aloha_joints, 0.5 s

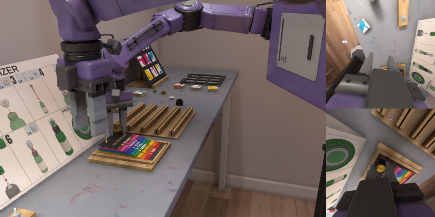R joints 99 21 61 71 -49 -81 142, 594 -129 915, 0 1 -100, -96 -26 0, 28. L joints 119 21 47 63 -23 -93 98, 629 201 1061, 0 0 -100, 69 -72 0, 42. Torso joints 791. Base. Camera 553 752 1273, -11 -94 -32, -99 11 -1
[2.076, 0.364, 0.812, 1.093, -0.397, -1.619, 1.709, 0.45, 1.728, 0.372, 1.059, 1.232, -0.849, -1.421, 2.472, 0.30, 0.791, 0.000, 0.000, 0.000]

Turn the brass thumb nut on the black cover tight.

[2.075, 0.365, 0.812, 1.095, -0.399, -1.615, 1.708, 0.45, 1.618, 0.412, 1.238, 1.230, -0.967, -1.541, 1.505, 0.37, 0.793, 0.000, 0.000, 0.000]
